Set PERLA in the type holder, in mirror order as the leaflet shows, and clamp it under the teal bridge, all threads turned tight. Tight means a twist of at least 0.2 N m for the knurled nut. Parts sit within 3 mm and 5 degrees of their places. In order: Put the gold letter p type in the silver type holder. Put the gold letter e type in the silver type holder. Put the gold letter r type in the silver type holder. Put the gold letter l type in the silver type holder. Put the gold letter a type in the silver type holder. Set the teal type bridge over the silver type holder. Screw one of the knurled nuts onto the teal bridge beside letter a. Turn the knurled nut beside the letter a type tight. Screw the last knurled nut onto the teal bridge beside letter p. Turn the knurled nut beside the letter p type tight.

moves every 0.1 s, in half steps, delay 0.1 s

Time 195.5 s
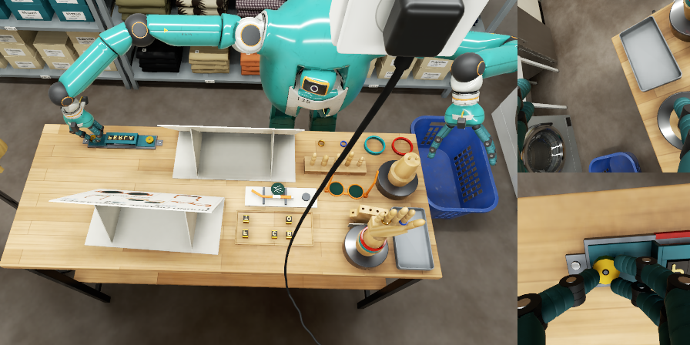C563 R359789432499600499599501486008t500489641i512515645m488512645e416708475 L642726382517577438418546534126t500575645i512426647m488426647e689708458

R497506503500610497500t500522488i500478490m500481491
R497506503499610499500
R499506504500612500500
R499508504501610499500
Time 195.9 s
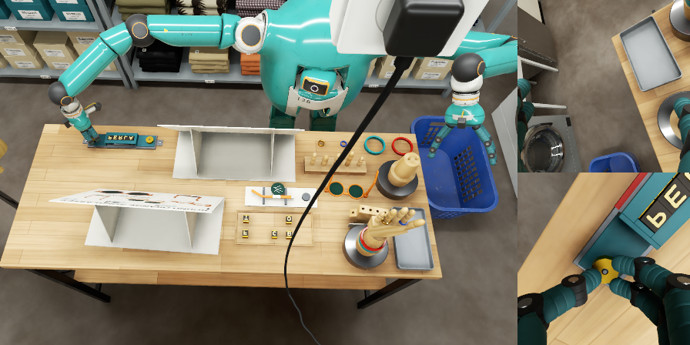C563 R359789432499600499557500418008t500489642i512515645m488513645e416709474 L642726382517577438418546534126t500575645i512426647m488426647e689708458

R499508504501610499500
R500508503500612500500
R500508503500612500500
R499508504499610499500
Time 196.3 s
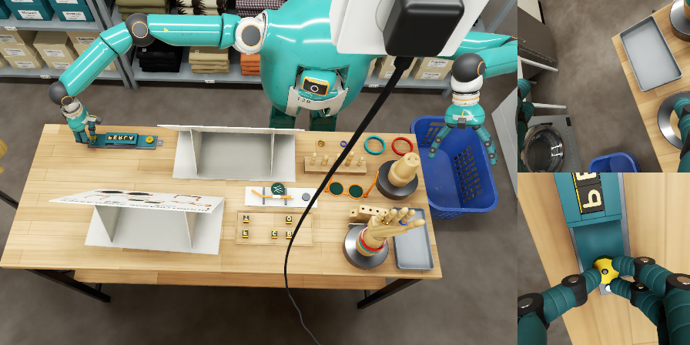C563 R359789432499600500477500403008t500489642i512515645m488513645e416708475 L642726382517577438418546534126t500575645i512426647m488426647e689708458

R500508503499610499500e500496497
R500508503501610499500e503496494
R500508503501610499500
R500508503500612500500
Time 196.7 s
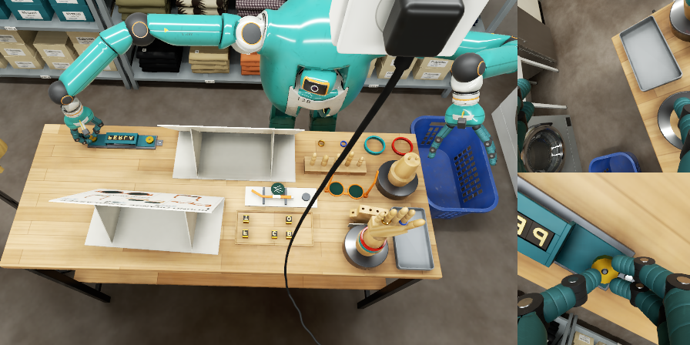C563 R359789433500600499413500451008t500489642i512515645m488512645e417708474 L642726382517577438418546534126t500575645i512426647m488426647e689708458

R500508503501612501500
R500508503503610500500
R499508501501610499500
R499508501500612500500
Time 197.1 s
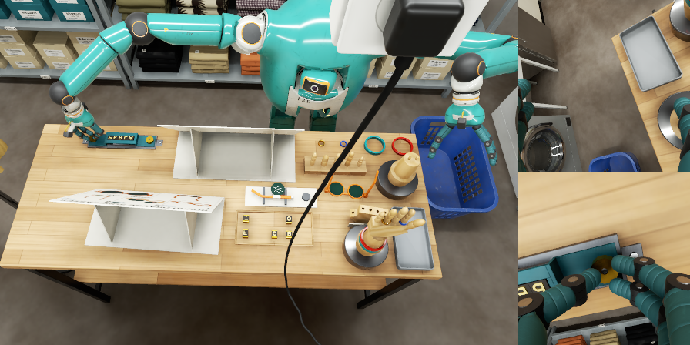C563 R359789432500600499405500532008t500489642i512515645m488512645e417707475 L642726382517577438418546534126t500575645i512426647m488426647e689708458

R500508503501610501500
R499508501503608500500
R499508501501594499500
R499508501500576500500
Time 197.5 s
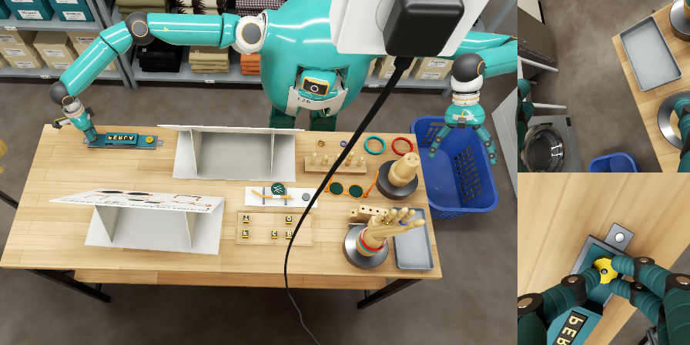C563 R360789432500600499457501590008t500489642i512515645m488512645e417707475 L642726382517577438418546534126t500575645i512426647m488426647e689708458

R499508501503570500500
R499508501503564500500
R499508501503542500500
hold
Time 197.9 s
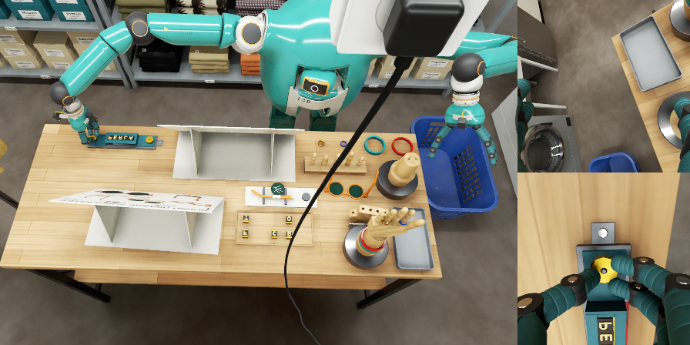C563 R360789432500600499503501600008t500488643i512514645m488511645e417707475 L642726382517577438418546534126t500575645i512426647m488426647e689708458

hold
hold
R499504501500502500500t500519490i500483493m500487494
R499502501500500500500t500499499i500502499m500505500
R499500501t500475503i500523502m500524503
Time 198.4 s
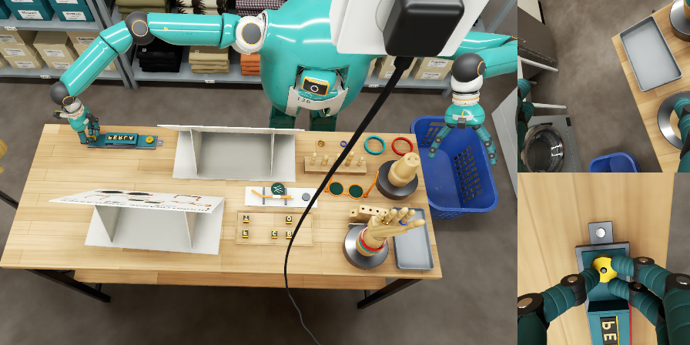C563 R360789432500600499505501600008t500488643i512514645m488511645e417707475 L642726382517577438418546534126t500575645i512426647m488426647e689708458

Rt500466503i500530502m500533503
R500500500t500463502i500529501m500530501
R501496499t500481499i500515499m500517499
R501482499t500495499
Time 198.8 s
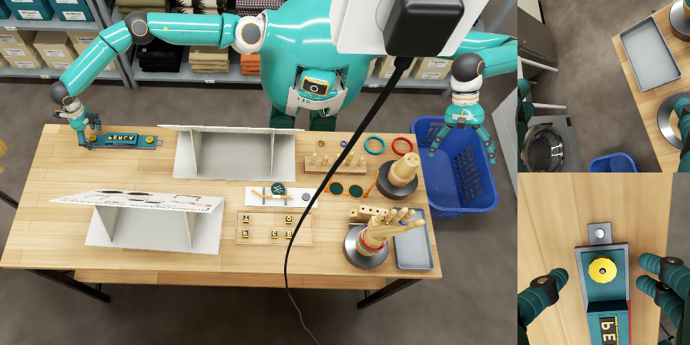C563 R360789432500600500505500600071t500454646i512542647m488541647e417707475 L642726382517577438418546534126t500575645i512426647m488426647e689708458

R501466501499500501500i500501500
R509444508497494506500
R519426517496486513500
R531426528497476521500
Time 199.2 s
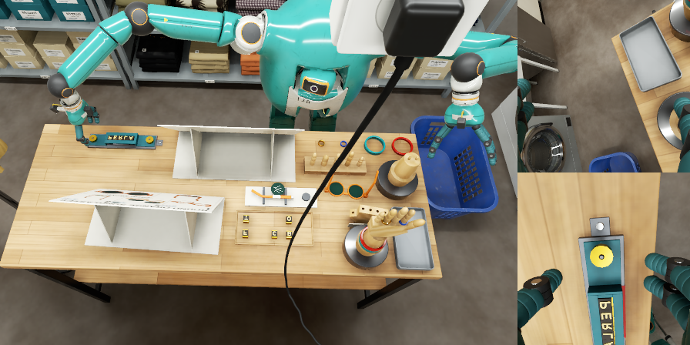C563 R361779433496600498502502600076t500453645i512545646m488546646e417702480 L642726382517577438418546534126t500575645i512426647m488426647e689708458

R540436536497470527500
R546440538496466531500
R553436542499462537500
R561430546501458541500e567444605
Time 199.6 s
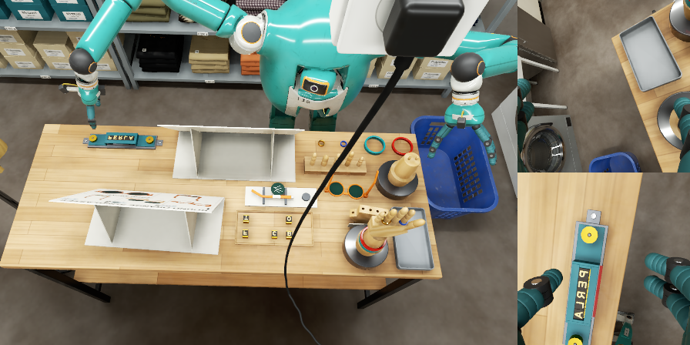C563 R369764441475596492478502598076t500453645i512545647m488546646e424687501 L642726382517577438418546534126t500575645i512426647m488426647e689708458

R547440537502468531500
R527460521502482515500
R515474511503488508500e516504530
R510478507502492507500e499536540
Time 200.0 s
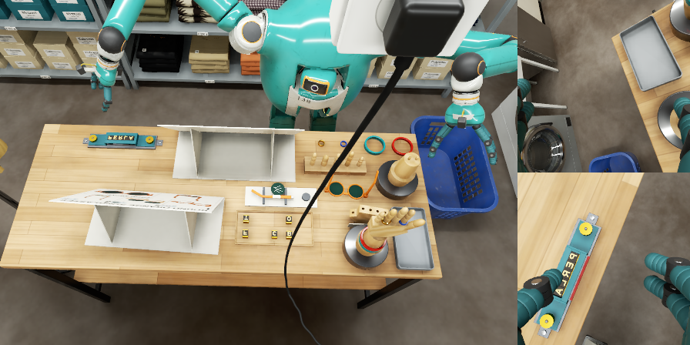C563 R377752448457589486459494591076t500453645i512545647m488546646e436678518 L642726382517577438418546534126t500575645i512426647m488426647e689708458

R506486505e493536529
Re495516509
R500502500501500501500
hold
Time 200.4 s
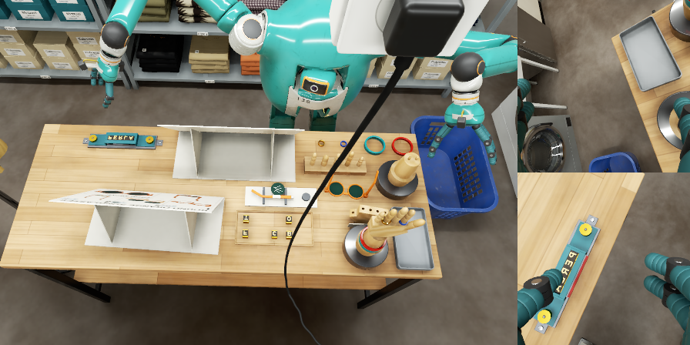C563 R378749449455588485457493590076t500453645i512545647m488546646e435684524 L642726382517577438418546534126t500575645i512426647m488426647e689708458

hold
hold
hold
hold
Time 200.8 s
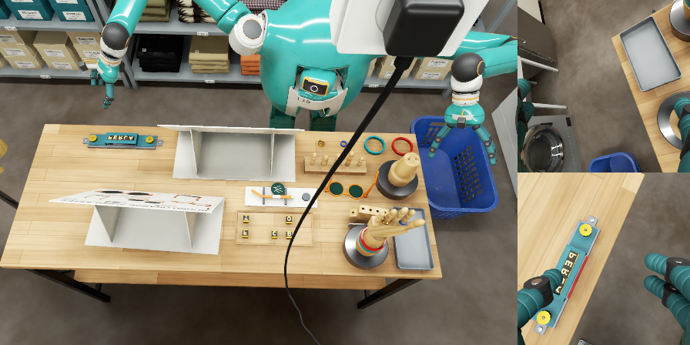C563 R378749449455588486457492590076t500453645i512545647m488546646e435684524 L642726382517577438418546534126t500575645i512426647m488426647e689708458

hold
hold
hold
hold
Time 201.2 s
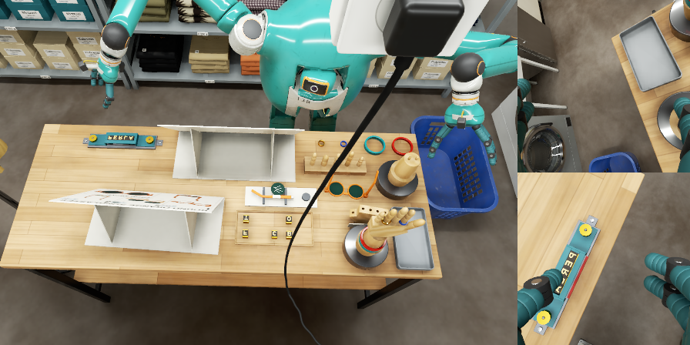C563 R378749449455588486457492590076t500453645i512545647m488546646e435684524 L642726382517577438418546534126t500575645i512426647m488426647e689708458

done
